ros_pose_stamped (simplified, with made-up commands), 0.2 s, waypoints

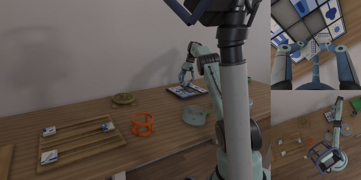R 415 -485 834, 10 23 -97, 99 8 12, 44, tips 0 -36 147, 17 9 142, -31 19 147. Base. Camera -61 614 1260, 60 -70 -39, -76 -64 -2
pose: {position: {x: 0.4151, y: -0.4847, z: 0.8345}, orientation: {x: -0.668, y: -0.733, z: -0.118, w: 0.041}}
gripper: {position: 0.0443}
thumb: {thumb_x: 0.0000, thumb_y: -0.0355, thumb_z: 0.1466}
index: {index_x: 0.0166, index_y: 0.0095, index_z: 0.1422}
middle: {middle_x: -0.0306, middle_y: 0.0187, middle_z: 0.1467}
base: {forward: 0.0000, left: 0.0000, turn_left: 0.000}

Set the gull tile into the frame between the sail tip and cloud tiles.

pose: {position: {x: 0.4151, y: -0.4847, z: 0.8305}, orientation: {x: -0.669, y: -0.734, z: -0.114, w: 0.037}}
gripper: {position: 0.0292}
thumb: {thumb_x: 0.0000, thumb_y: -0.0224, thumb_z: 0.1424}
index: {index_x: 0.0160, index_y: 0.0093, index_z: 0.1416}
middle: {middle_x: -0.0199, middle_y: 0.0024, middle_z: 0.1415}
base: {forward: -0.0002, left: 0.0001, turn_left: 0.000}
